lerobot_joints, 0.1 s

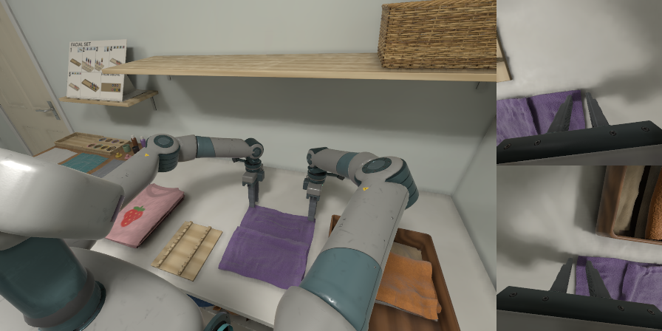R joints 100 21 -124 65 116 -72 -55, 729 -208 829, -10 0 -100, -100 0 10, 33. L joints 95 6 -115 56 112 -77 -46, 731 45 829, -9 0 -100, 100 0 -9, 34. Torso joints 642. Base. Camera 10 -264 1533, 76 34 -54, 37 -93 -7
{"right_j1.pos": 99.8, "right_j2.pos": 21.4, "right_j3.pos": -123.9, "right_j4.pos": 64.9, "right_j5.pos": 116.0, "right_j6.pos": -71.6, "right_j7.pos": -55.0, "right_grip.pos": 26, "left_j1.pos": 94.7, "left_j2.pos": 6.3, "left_j3.pos": -114.6, "left_j4.pos": 55.5, "left_j5.pos": 111.8, "left_j6.pos": -76.7, "left_j7.pos": -45.7, "left_grip.pos": 26, "t1.pos": 641.6, "forward.pos": 0.0, "left.pos": 0.0, "turn_left.pos": 0.0}

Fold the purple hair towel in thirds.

{"right_j1.pos": 99.0, "right_j2.pos": 21.4, "right_j3.pos": -124.4, "right_j4.pos": 65.8, "right_j5.pos": 115.6, "right_j6.pos": -70.2, "right_j7.pos": -54.3, "right_grip.pos": 26, "left_j1.pos": 93.6, "left_j2.pos": 6.3, "left_j3.pos": -114.7, "left_j4.pos": 56.0, "left_j5.pos": 111.3, "left_j6.pos": -76.0, "left_j7.pos": -45.0, "left_grip.pos": 26, "t1.pos": 642.6, "forward.pos": 0.0, "left.pos": 0.0, "turn_left.pos": 0.0}
